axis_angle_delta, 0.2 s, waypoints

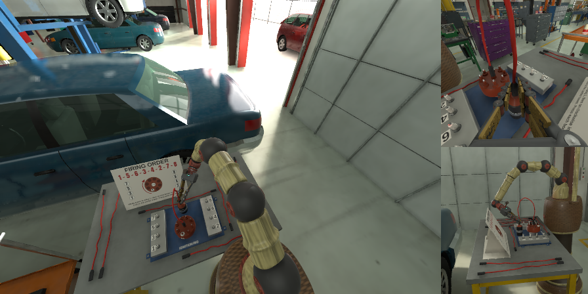R 516 267 140, -68 58 -45, 65 76 -2, 17. Base. Camera 58 167 1013, 66 -23 -72, -32 -95 0

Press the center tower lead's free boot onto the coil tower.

position: 0.0 0.0 -0.8; rotation: 0.46 -0.77 -0.45 0.1; gripper: 0.0
base: 0.0 0.0 0.0
